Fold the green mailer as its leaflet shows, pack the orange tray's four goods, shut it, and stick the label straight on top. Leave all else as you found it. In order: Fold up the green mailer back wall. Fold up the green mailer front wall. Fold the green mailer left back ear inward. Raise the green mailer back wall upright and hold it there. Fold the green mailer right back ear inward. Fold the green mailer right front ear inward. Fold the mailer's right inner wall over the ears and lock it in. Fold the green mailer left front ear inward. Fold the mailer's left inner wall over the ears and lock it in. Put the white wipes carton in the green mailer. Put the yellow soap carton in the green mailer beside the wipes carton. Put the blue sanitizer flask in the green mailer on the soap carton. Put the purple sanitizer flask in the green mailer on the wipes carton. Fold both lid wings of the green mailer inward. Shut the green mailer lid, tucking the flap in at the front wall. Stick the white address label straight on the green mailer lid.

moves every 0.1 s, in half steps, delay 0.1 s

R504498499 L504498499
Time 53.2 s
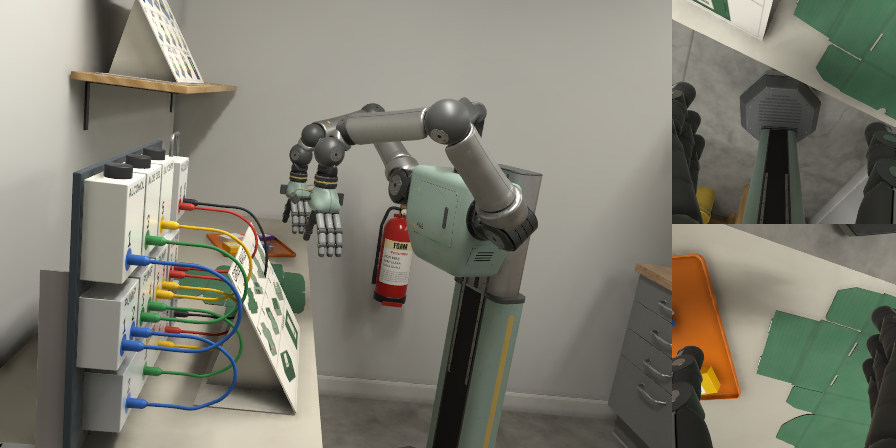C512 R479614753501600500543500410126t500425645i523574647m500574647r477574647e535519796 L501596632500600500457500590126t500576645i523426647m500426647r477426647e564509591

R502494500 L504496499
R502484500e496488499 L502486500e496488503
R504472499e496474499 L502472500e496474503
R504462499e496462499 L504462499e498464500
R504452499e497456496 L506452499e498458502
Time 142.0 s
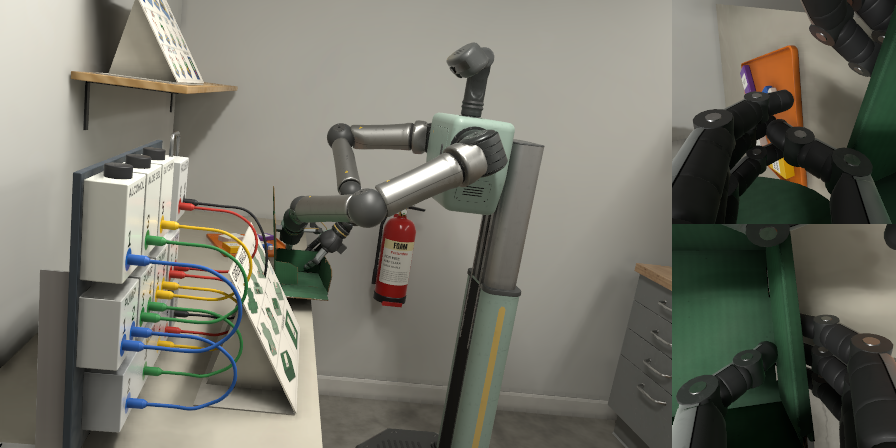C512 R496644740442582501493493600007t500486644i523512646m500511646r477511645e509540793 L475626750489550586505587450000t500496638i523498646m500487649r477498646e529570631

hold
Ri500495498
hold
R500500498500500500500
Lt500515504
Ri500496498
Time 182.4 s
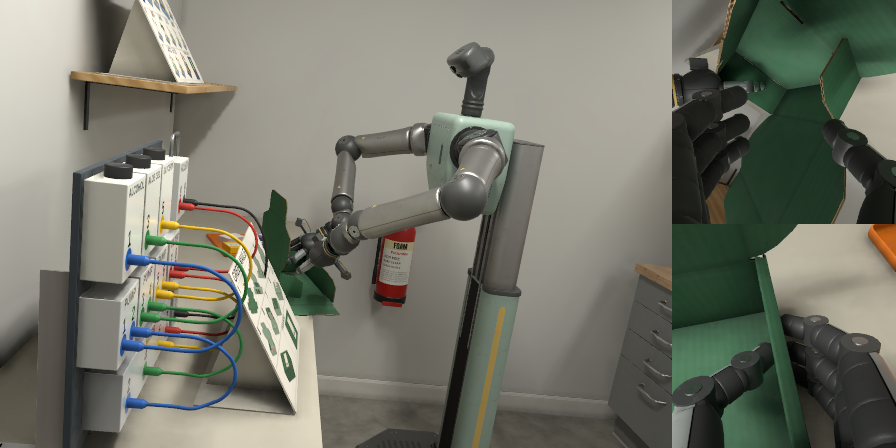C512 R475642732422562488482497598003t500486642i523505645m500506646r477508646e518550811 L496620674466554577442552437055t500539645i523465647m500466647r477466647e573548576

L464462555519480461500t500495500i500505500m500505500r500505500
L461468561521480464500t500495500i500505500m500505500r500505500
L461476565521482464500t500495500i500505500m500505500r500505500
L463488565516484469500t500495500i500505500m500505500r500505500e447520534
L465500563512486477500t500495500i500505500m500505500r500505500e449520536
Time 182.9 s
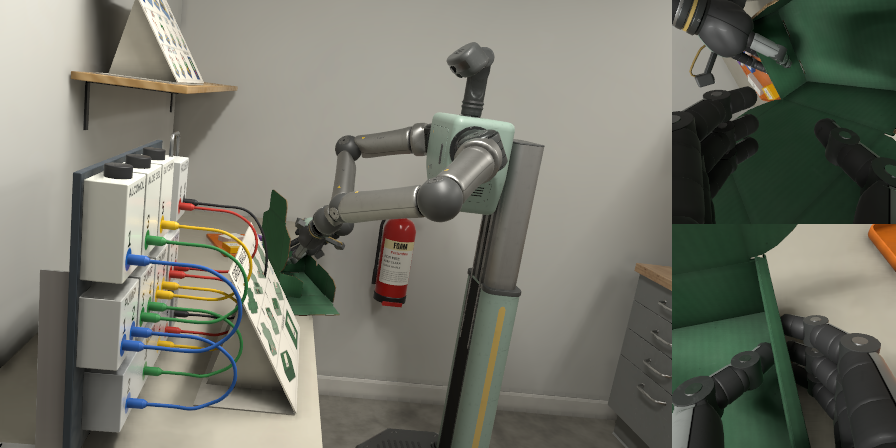C512 R475642732422562488482497598003t500486642i523505645m500506646r477508646e518550811 L487612688471551581472576442042t500533645i523471647m500473647r477473647e563552582

L465510565509486483500t500495500i500505500m500505500r500505500e451526540
L463514567507488489500t500495500i500505500m500505500r500505500
L463518567507488489500t500495500i500505500m500505500r500505500
L463522565507488489500t500495500i500505500m500505500r500505500
L465524563507488489500t500495500i500505500m500505500r500505500
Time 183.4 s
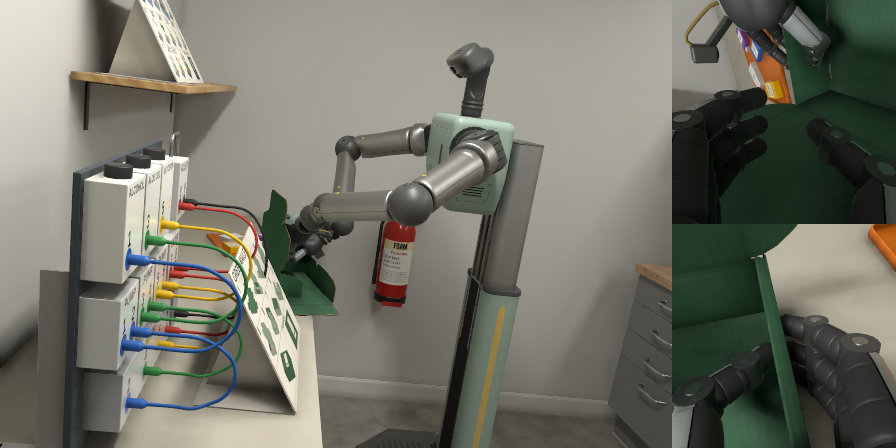C512 R475642732422562488482497598003t500486642i523505645m500506646r477508646e518551811 L476614708469548582494585448027t500526645i523480647m500481647r477481647e547561596

L469524562507490489500t500495500i500505500m500505500r500505500
L474522556505490490500t500495500i500505500m500505500r500505500
L476518550505492492500t500495500i500505500m500505500r500505500
L477516542502494496500t500495500i500505500m500505500r500505500
L479516538t500495500i500505500m500505500r500505500e477508538
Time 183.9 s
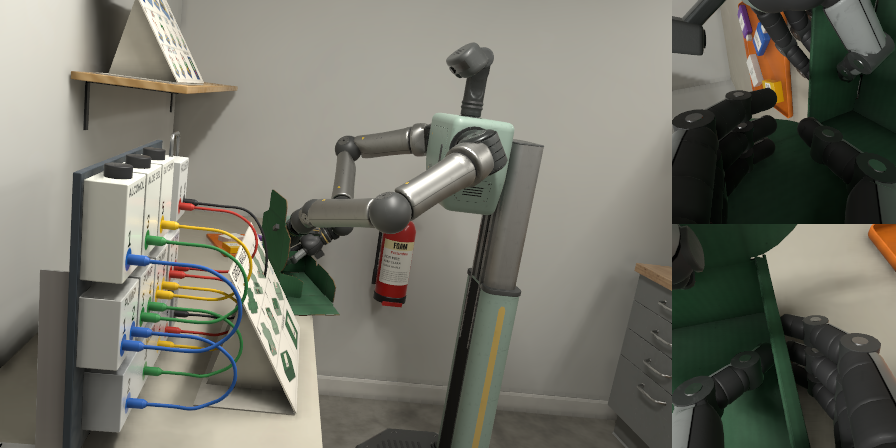C512 R475642732422562488482497598003t500486642i523505645m500506646r477508646e518551811 L468620724466547582506588452013t500519645i523487647m500488647r477488647e540568609

L483514535t500495500i500505500m500505500r500506500
L486512529t500495500i500505500m500505500r500506500
L493510517t500495500i500506500m500504500
Lt500495500m500503500
Lt500495500
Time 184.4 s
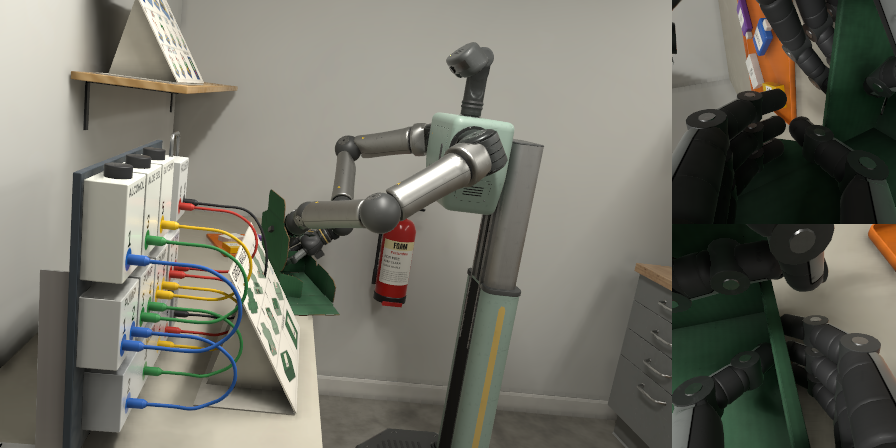C512 R475642732422562488482497598003t500486642i523505645m500506646r477508646e518550811 L465623731466547581507588452001t500513645i523493647m500494647r477495647e536569615

Lt500495500
L498500502t500494497i500503498m500504498r500503498
L490502519t500490495i500505497m500507497r500505497
L485504539t500497498i500501499m500503498r500501499
L482504551t500498499
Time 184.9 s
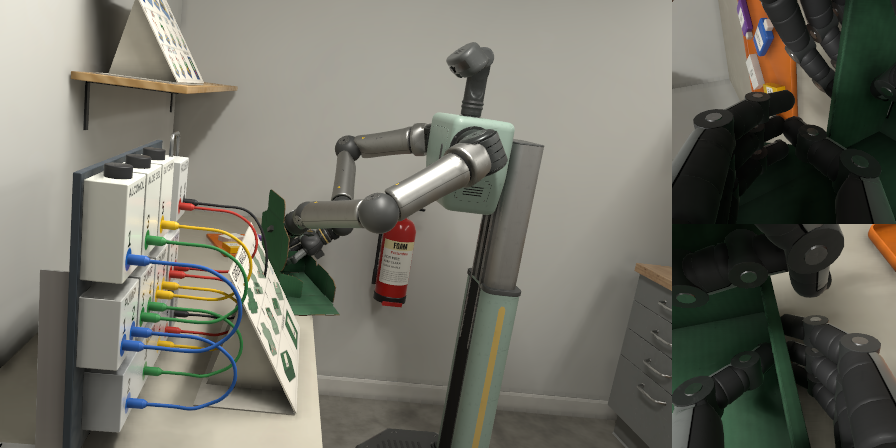C512 R475642732422562488482497598003t500486642i523505645m500506646r477508646e518550811 L463623735466547581506588452000t500508644i523499645m500494647r477499645e534570619

L482504547
L490504527i500499501m500504499
hold
hold
hold
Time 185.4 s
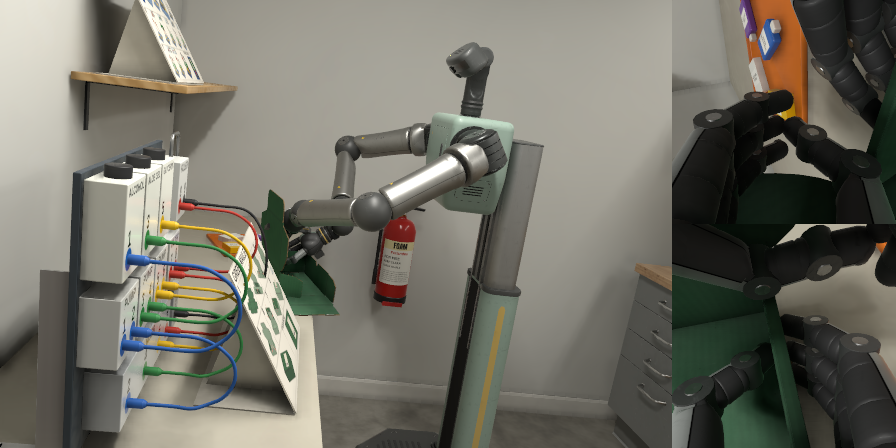C512 R475642732422562488482497598003t500486642i523505645m500506646r477508646e518551811 L461624742466547581507588452000t500508644i523497646m500494647r477498645e532571625

L498506500
L498510500
L498516498
L498522498
L498528496
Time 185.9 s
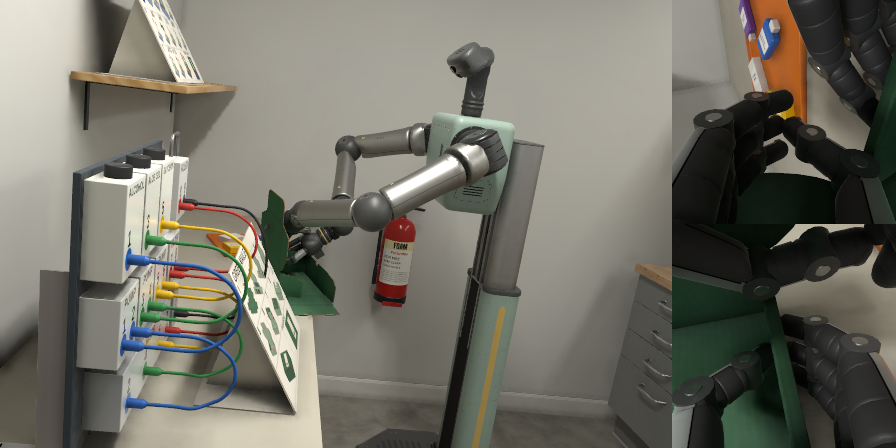C512 R475642733422562488482497598003t500486642i523505645m500506646r477507646e518551811 L461624741465547581506587452000t500507644i523497646m500493648r477498645e532571626

L498534494t500500499m500504498
L498538494m500504498
L497542492
L497546492
L497550490t500503500
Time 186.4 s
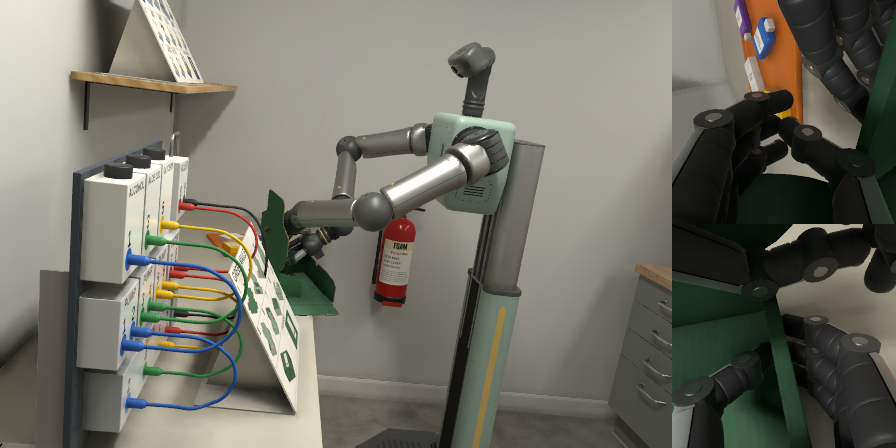C512 R475643733423562488482496598003t500485642i523505645m500506646r477507646e518551811 L461626741465548580507587451000t500503644i523497646m500490648r477498645e532571626

L497550490t500504500m500506498
Lt500505500m500506498r500500501
Lt500506500m500506498
hold
Lt500507500m500505498
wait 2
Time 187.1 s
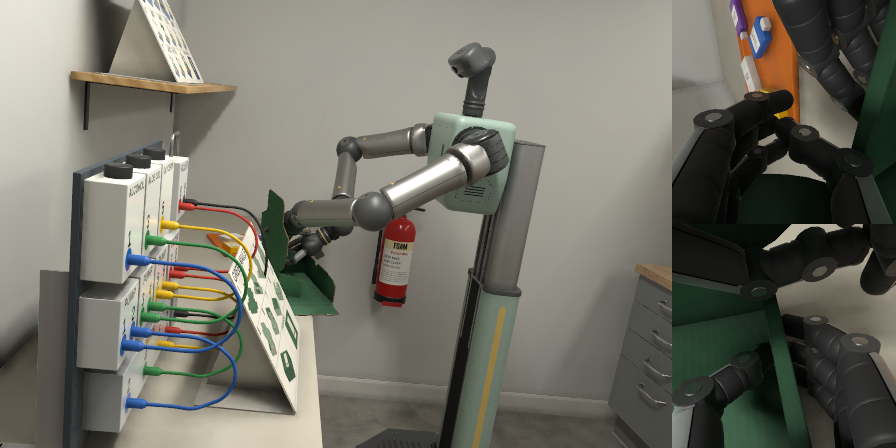C512 R475643733423563489482496598003t500485642i523505645m500506646r477507646e518552811 L461626741465550579507586450000t500501642i523497646m500488648r477498646e532571626

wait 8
Lt500509501
Lm500505499
hold
Lt500509501
hold
hold
R504514502500500498500 L503514490e509506489
R502504502500500500500 L509482485506502500500t500515503i500495501m500500499r500495501
R502502502 L525454466502506506500t500528503i500479502m500483500r500480502
R504502502500502502500 L543438439489512513500t500536502i500470501m500469500r500471501
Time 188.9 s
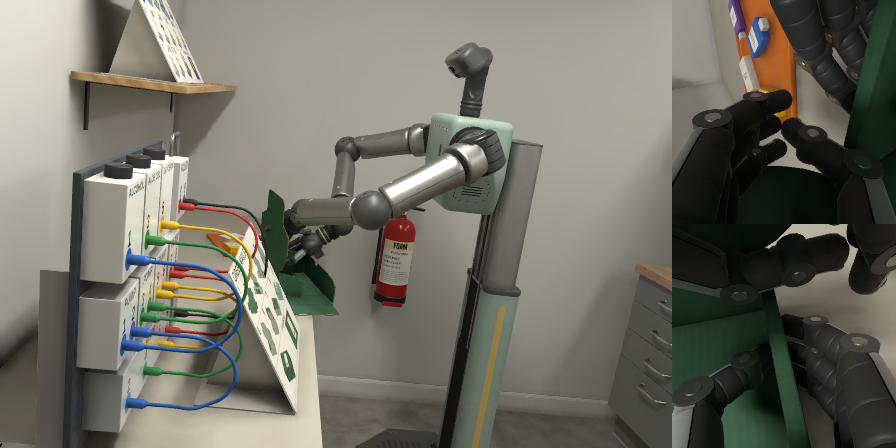C512 R475643733423563488482497598003t500485643i523505645m500506646r477507646e518551812 L462624738466550579507586449003t500510643i523495647m500489648r477495647e532570624

R512504501500508500500 L561452415476520520500t500532500i500469499m500475499r500470499
R518506503500512500500 L566468403468528528500t500520499i500478499m500482498r500479499
R522508506500514500500 L566484405455546539500r500487499e515422435
R522510506500516500500 L563492413442564548500
R520512506500516500500e511536493 L563496419438570551500m500499500
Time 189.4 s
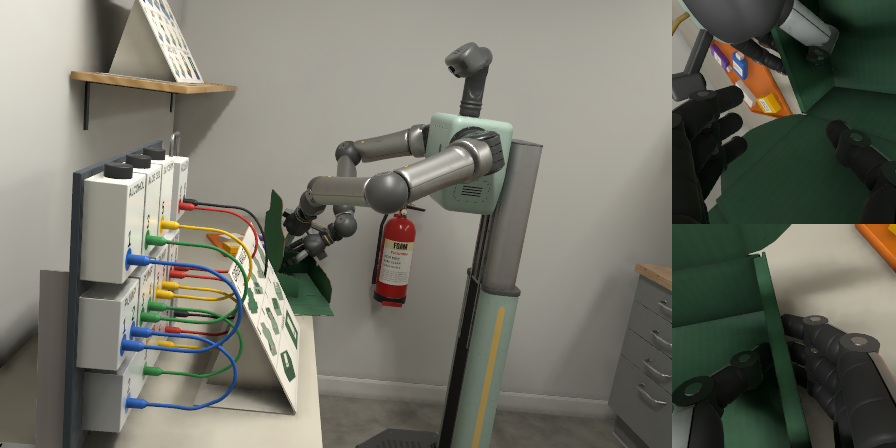C512 R478643733422562495491497600003t500485643i523505645m500506646r477507647e519555812 L478615714472565570469563429067t500543644i523460647m500458647r477461647e538554603

R520512506500514498500e511532493 L562498425440568549500t500500501
R518512505500508498500e506520494 L540500453462544529500
Re502510496
L502502498t500498500m500501499
L500502502498500500500
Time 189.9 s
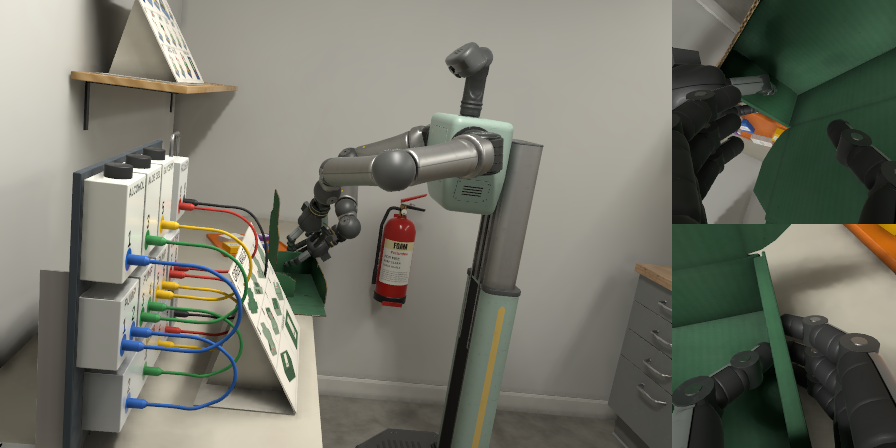C512 R480643734422562502500497600003t500485643i523505645m500506646r477507647e522561811 L488615701476580555428524434068t500544645i523459647m500458647r477459647e539540597

Lt500499500
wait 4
L502500502
hold
hold
hold
R502500500500500500500
hold
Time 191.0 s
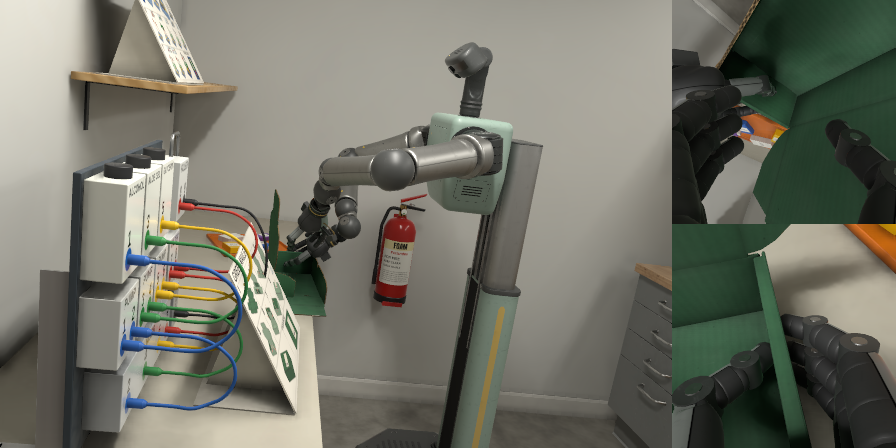C512 R480643734422562502500497600003t500485643i523505645m500506646r477507647e522561812 L488615701476580554428523434066t500543645i523459647m500459646r477459647e539540597

hold
R502500502
R502498500
hold
hold
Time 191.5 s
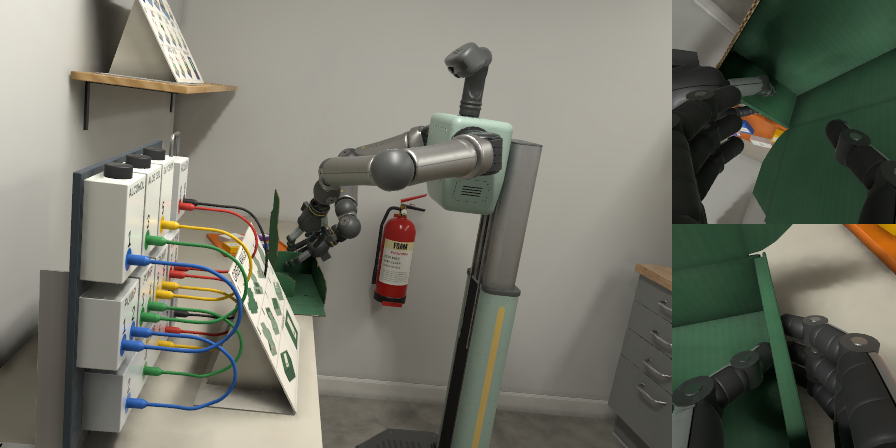C512 R480642734422562502500497600003t500485643i523505645m500506646r477507647e522562811 L488615701476580554428523434066t500543645i523459647m500459646r477459647e539540597

hold
Rt500520490i500490495m500488494r500488494 L524498478481522517500
Rt500506498i500497499m500496499r500496499 L543498459466540529500
Rt500499500i500501500m500501500r500501500 L532496470476528522500
Re497498492 L513498491491510507500
Ri500501500m500501500e493494485
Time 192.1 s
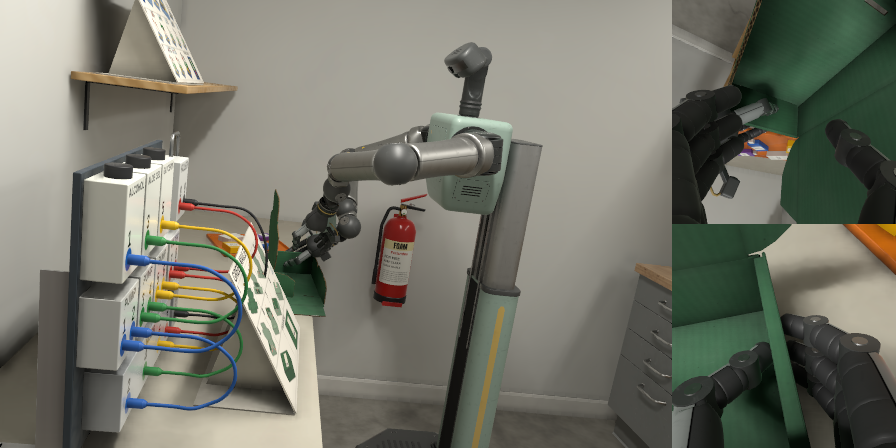C512 R480642734422562502500497600006t500483643i523506646m500507647r477508647e522561811 L494615696473585546415502447066t500543645i523459647m500459646r477459647e540536595

Rt500500499r500501500e491494481
R502500502t500497500i500503500m500503500r500503500e490494479
Rt500492500i500509500m500509499r500509499e490494477
Rt500490501i500512500m500512499r500510499e490492475
R502498500500502498500t500493502i500510501m500509500r500508500e486492471
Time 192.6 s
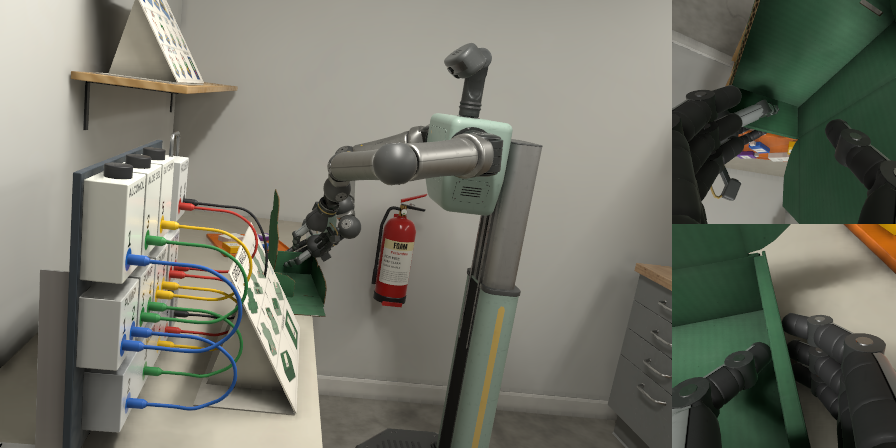C512 R480642734422562501499497600013t500480643i523510646m500511646r477512647e518559807 L494615695474585545415502448066t500543645i523459647m500459646r477459647e540536595

Rt500498502e485490467 L502500500
Rt500501501e483486465
Rt500502500e481484462
Rt500503500i500501500e479478456
R502500502502500498500t500503500e481474460 L513498493494508504500
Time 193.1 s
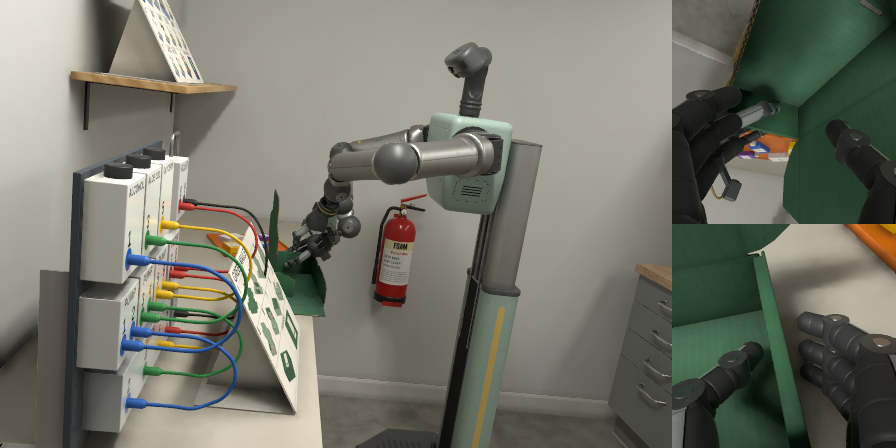C512 R480643734422563501500497600027t500475645i523519647m500519646r477520647e514555798 L494615695474585545415502448066t500543645i523459647m500459646r477459647e540536595

R502504504503500490500t500503500e490476479 L536498471481530515500
R502506504503502482500 L560500453468550520500
R502500500504502478500 L571504445467558517500
R502486502500496474500 L573506446467560513500
R504464504490484469500 L576512448467558509500e511478489
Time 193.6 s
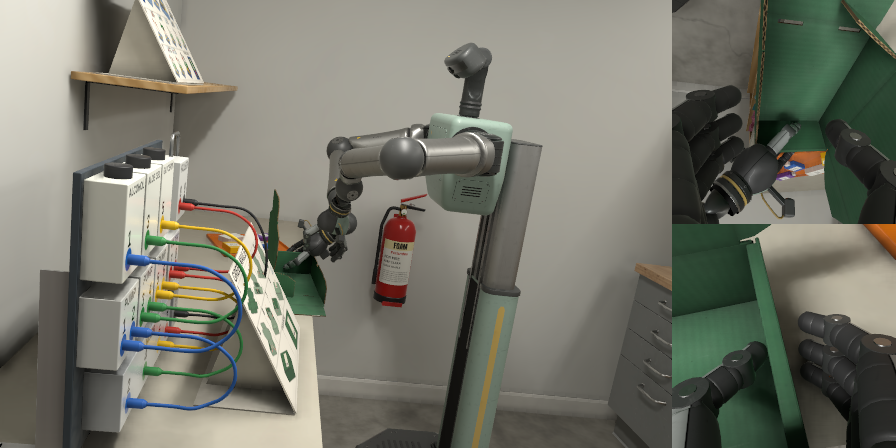C512 R480643734432573503499495600024t500478645i523520647m500519646r477520647e511548796 L507616684477591535403482484066t500543645i523459647m500459646r477459647e545531590

R508440503481488462500 L576514454467558509500e502478496
R516422499476518452500e503414536 L567518461467558509500
R520420498476550444500e494428500 L555524464469554510500
R517442489480570446500e490460479 L543534465475548508500
R512470481482582454500e487474463 L530546470481536507500
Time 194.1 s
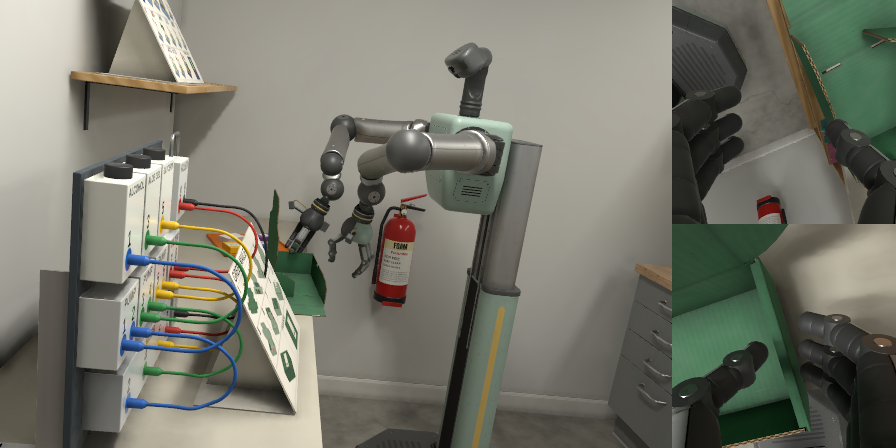C512 R483629735462592495512510599024t500478645i523520647m500519646r477520647e512530805 L523621673482597519410476538066t500543645i523459647m500459646r477459647e545528590

R506488468485590465500e482484444 L518562477488522503500
R501496462488594473500e483484438 L507562485494510502500
R499500456488594475500e486500443 L503536490
R500506448480586474500e492514469
R501532438452568468500e506548529 L502498502
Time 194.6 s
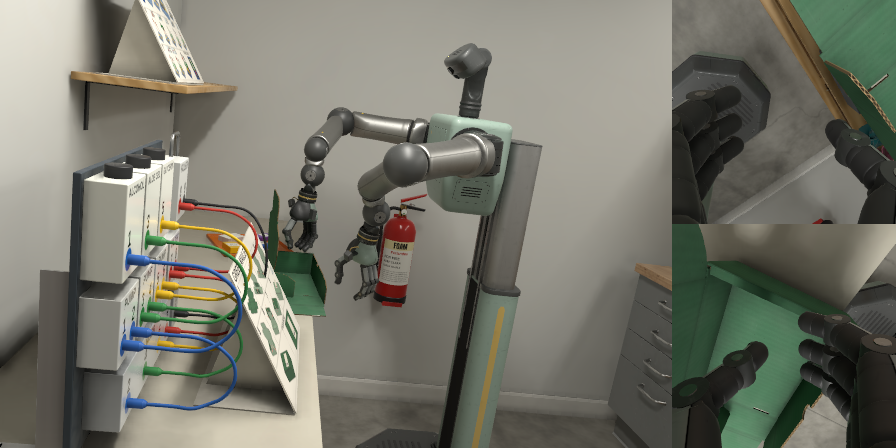C512 R485625724495600498588506547024t500478645i523520647m500519646r477520647e508527791 L527634667482598512420478556066t500543645i523459647m500459646r477459647e545535590

R496556444436546473500e519582566
R494580475453526484500
R496586496478510494500
R502570500492502499500
R502540498
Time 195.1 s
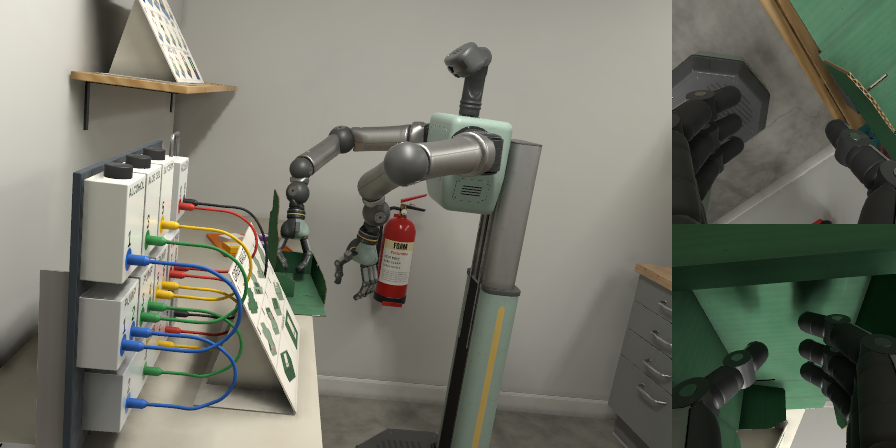C512 R485643714507593463599499517024t500478645i523520647m500519646r477520647e512545800 L527634668482598512420478556066t500543645i523459647m500459646r477459647e545535590

hold
R502512502
hold
Ri500501502
hold
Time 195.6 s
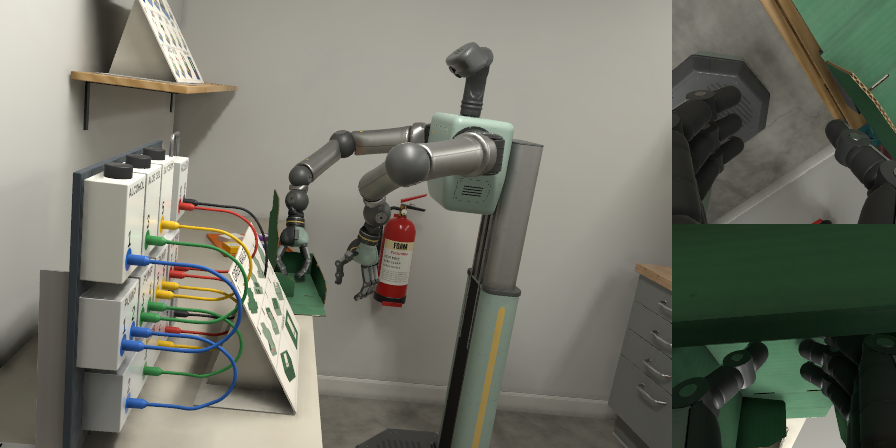C512 R485645713507593463599499517024t500478645i523519645m500519646r477520647e512546800 L527634667482598512420478556066t500543645i523459647m500459646r477459647e545535590

Ri500501503
L500496502
hold
Ri500501503
hold
hold
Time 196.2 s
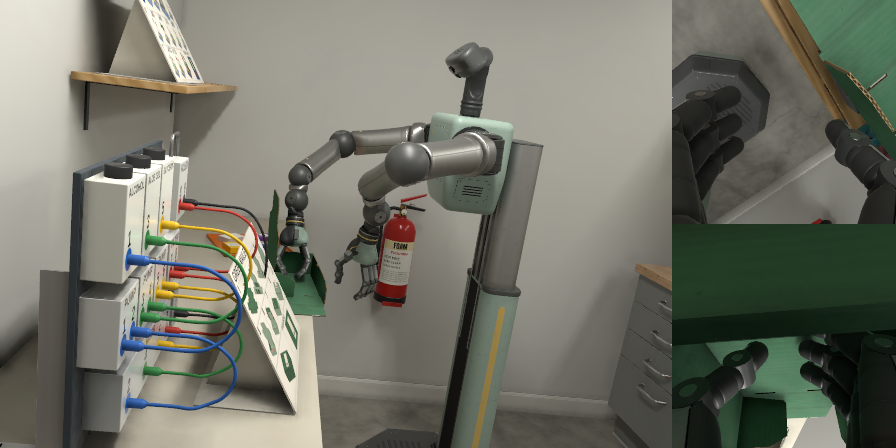C512 R485645713507593463599499517024t500478645i523520646m500519646r477520647e512545800 L527634667482598512420478556066t500543645i523459647m500459646r477459647e545535590

L494534496
L485562493500498500500
L466544493
L450514496
L444500500
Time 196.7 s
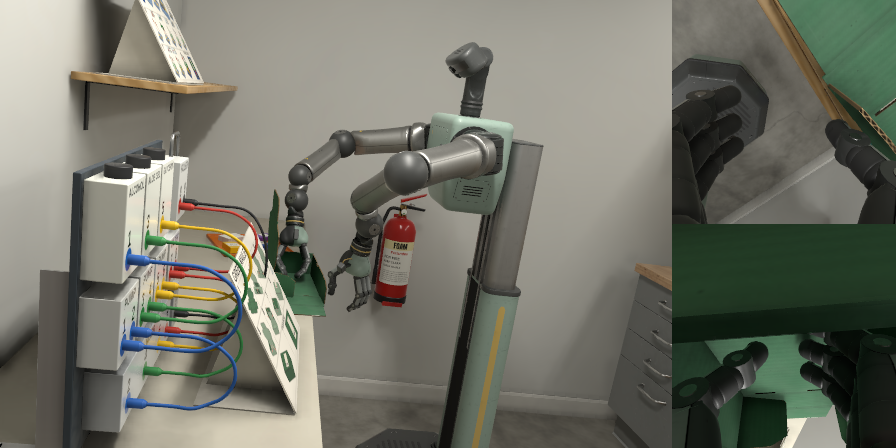C512 R485645713507593464599499517024t500478645i523520646m500519646r477520647e512545800 L520643666482598512420478555066t500543645i523459647m500459646r477459647e545540591

L443498506
L449498516
Ri500503502 L454498528
Ri500503503 L463498539
L472498548e456496551
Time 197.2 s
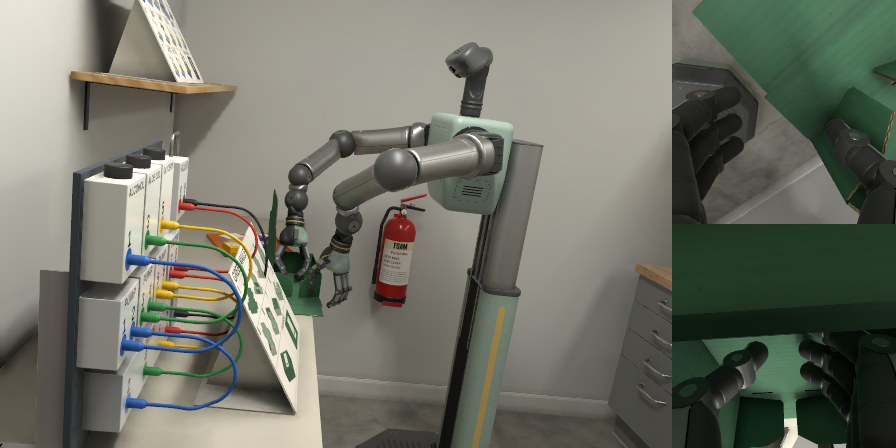C512 R485645713507593464599499517024t500478645i523519646m500519646r477520647e512545800 L508643670482598512420478555065t500542645i523459647m500459646r477459647e540540596

Ri500503503 L486500553e458500553
L500500554t500501500
Ri500504502 L514500551
R504514502 L524498546
L520498528
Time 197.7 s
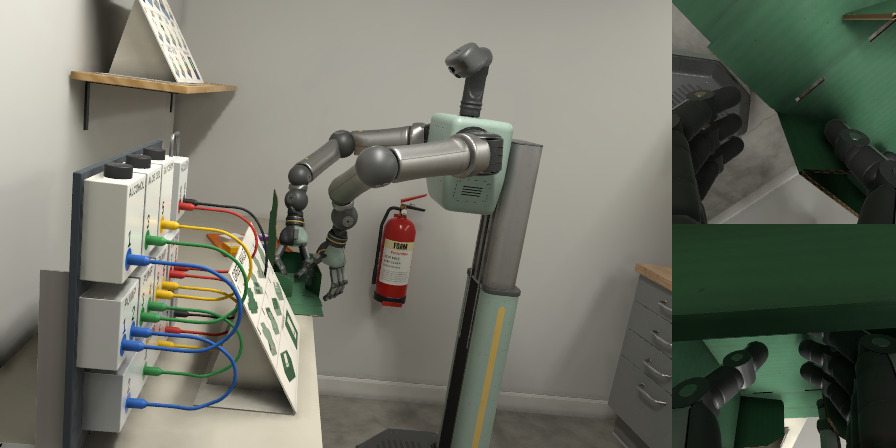C512 R484645713507593463599499517024t500478645i523519646m500519646r477520647e512545800 L508643685482598512420478555066t500542645i523459647m500459646r477459647e529541610

Ri500504503 Lt500501500
Ri500505503
hold
hold
L500500500
L498500496t500502500i500498500m500498500r500498500
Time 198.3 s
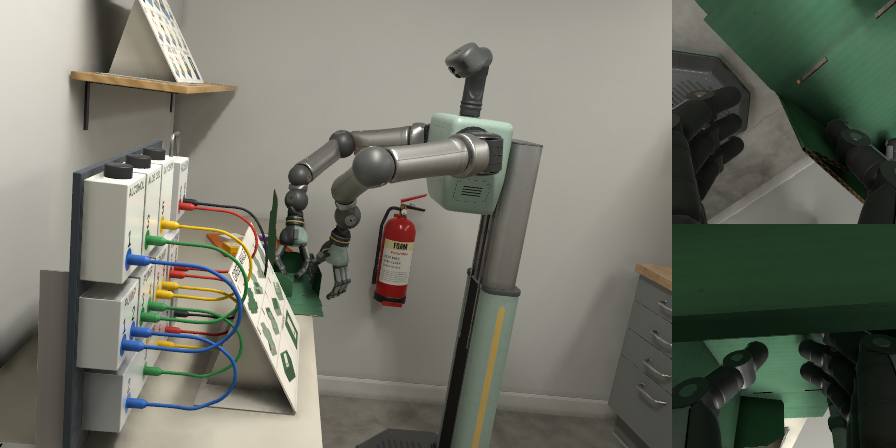C512 R484645713507593463599499517024t500478645i523519646m500519646r477520647e512545800 L509643686482598512420478555066t500543645i523459647m500459646r477459647e528541610

Ri500506503 L490496477t500507500i500495500m500495500r500494500
L482494454t500511500i500491500m500491501r500491500
L488490443t500515499i500489500m500489500r500489500
L503490442t500514499i500489500m500489500r500489500
Ri500506503 L511488443498500498500t500511500i500489500m500489500r500489500
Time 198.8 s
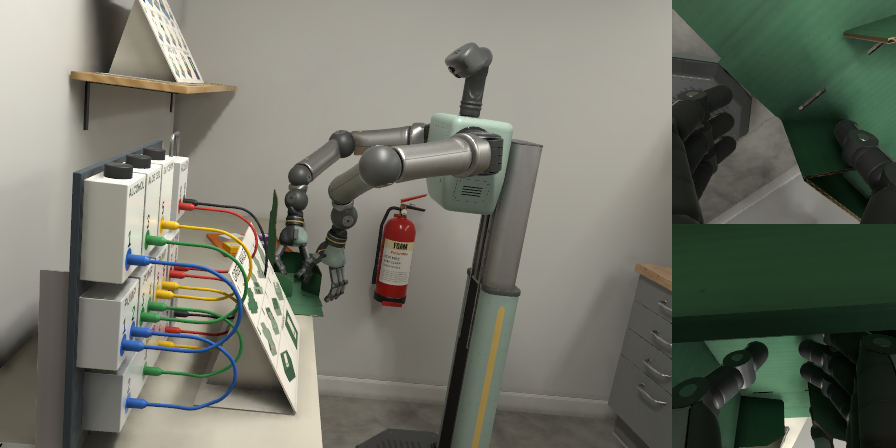C512 R484645713507593463599499517024t500478645i523519646m500519646r477520647e512545800 L506641676482598512420478555088t500555645i523449647m500449647r477449647e535539601

L515486441496498494500t500509500i500489500m500489500r500489500
L517484437493494489500t500508501i500490500m500490500r500490500
L519486433489492483500t500505500e513472485
Ri500507503 L515488437487492481500e504476494
L506490448487490481500
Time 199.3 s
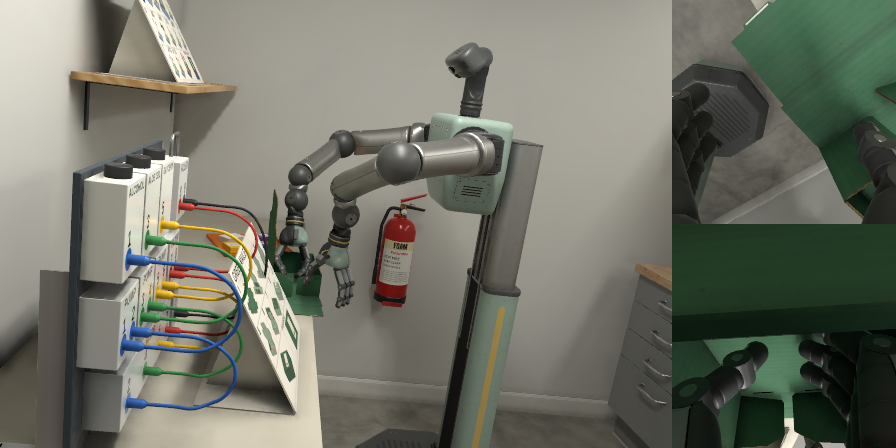C512 R484645713507593463599499517024t500478645i523519646m500519646r477520647e512545800 L510638661489599507416487553114t500567645i523435647m500435647r477435647e541534594

L488496471491490487500
L469500492495490492500
L451508510496488496500
L442512524498488500500
Ri500507503 L453512532500492500500
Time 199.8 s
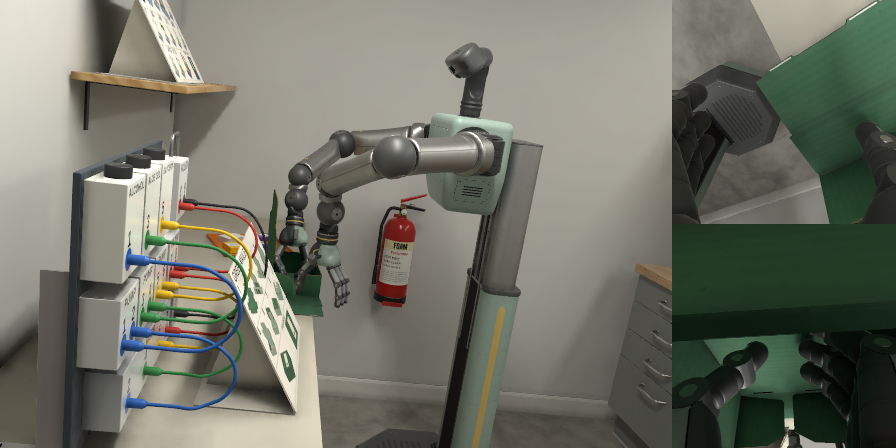C512 R484645713507593463599499517024t500478645i523520646m500519646r477520647e512546800 L505638654500600500411500545116t500568645i523434647m500434647r477434647e537533598

L471508536500494500500
L487506537
L495504538500504502500
L497502542500522502500
L492500546500538500500
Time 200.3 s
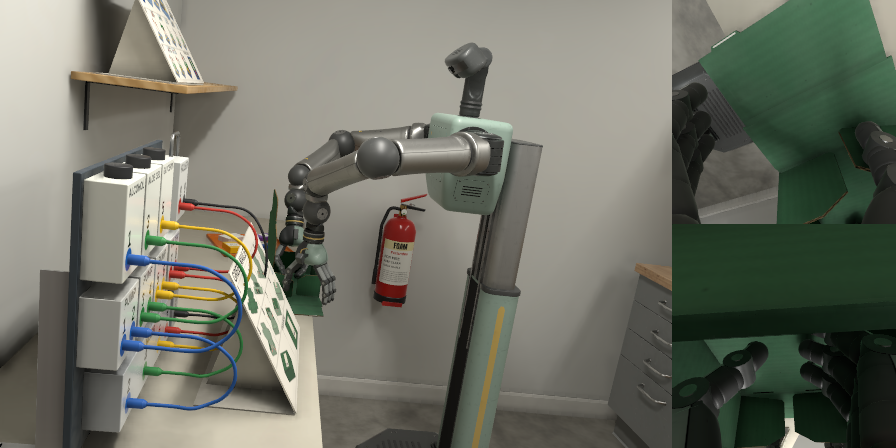C512 R484645713507593463599499517024t500478645i523520646m500519646r477520647e512545800 L497640664500600500410500544116t500568645i523434647m500434647r477434647e529536609

L480498545500538500500
L469500540500530500500e474494546
L463500533500518500500e474494548
L466498527500508500500
L479498516
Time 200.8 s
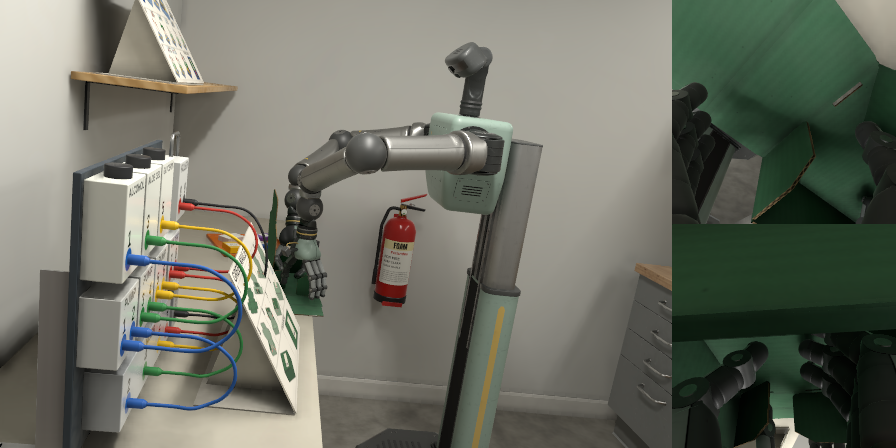C512 R484645713507593463599499517024t500478645i523520646m500519646r477520647e512546800 L490640675500600499425501566116t500568645i523434647m500434647r477434647e522534621

L492498505
L500500500
hold
hold
Ri500508503
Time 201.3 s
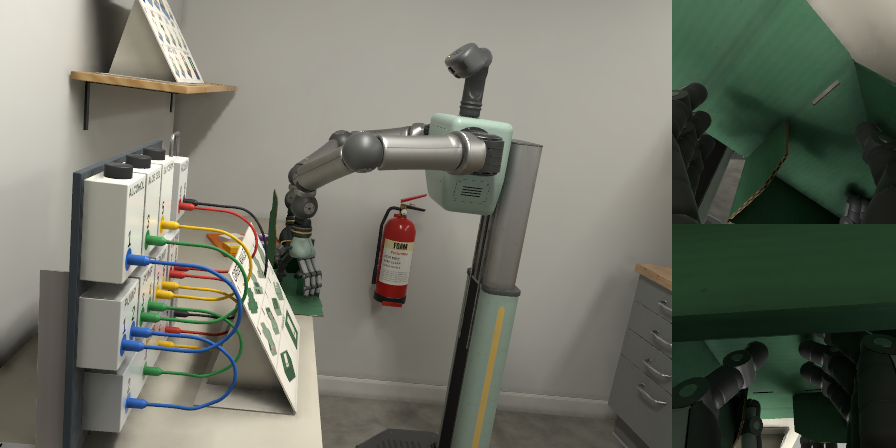C512 R484645713507593463599499517024t500478645i523520646m500519646r477520647e512546800 L488640677500600500425500566115t500568645i523434647m500434647r477434647e522534622

hold
hold
L500500498
hold
Ri500508504
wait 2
L525492462t500496501i500502500m500503500r500502500
L548484424t500492500i500506499m500506499r500506499
L558482406500496500500t500489500i500509500m500509500r500509500
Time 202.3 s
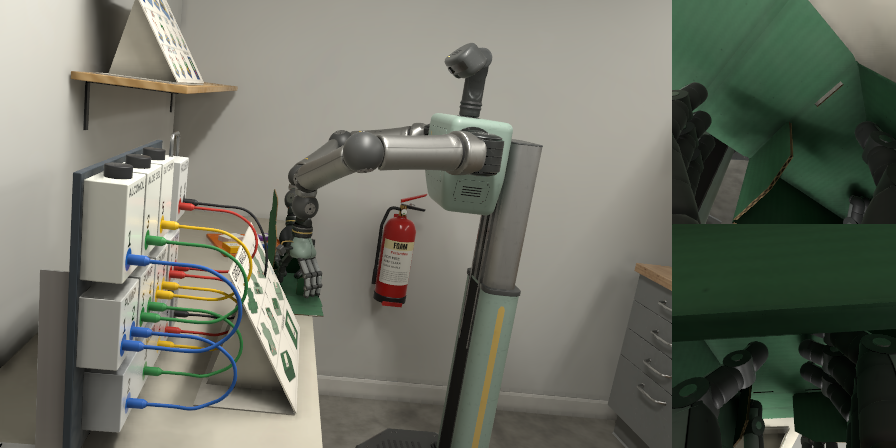C512 R484645713507593463599499517024t500478645i523520647m500519646r477520647e512546800 L489640673500600499425500566114t500567645i523435647m500435647r477435647e523534618

L557486410500490500500t500490500i500510500m500510500r500510500
Ri500508503 L575492434500486500500t500493500i500510500m500510500r500510500
L598496458504478500500t500495500i500511500m500511500r500511500e564496427
L597502486521462512500t500495500i500511500m500511500r500511500
L582506504538448523500t500493500i500504500m500505500r500505500
